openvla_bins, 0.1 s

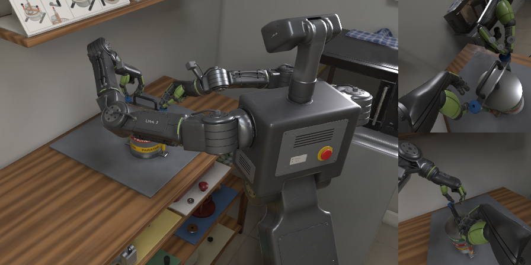R -122 -100 1385, -70 69 16, -35 -54 76, 0, tips 16 41 124, 24 50 125, 6 47 123, -10 42 61, -21 41 55. L -248 -143 1468, -4 82 57, -77 33 -54, 24, tips 8 -29 123, 25 -68 125, 6 -67 125, -10 -42 57, -22 -41 52. Base. Camera 933, 5 -83 -56

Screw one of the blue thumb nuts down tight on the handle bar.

128 128 128 128 128 128 1 128 128 128 128 128 128 128 128 128 128 128 128 128 128 128 128 128 128 128 128 128 101 130 129 128 128 128 128 128 128 128 128 128 129 128 128 128 128 128 128
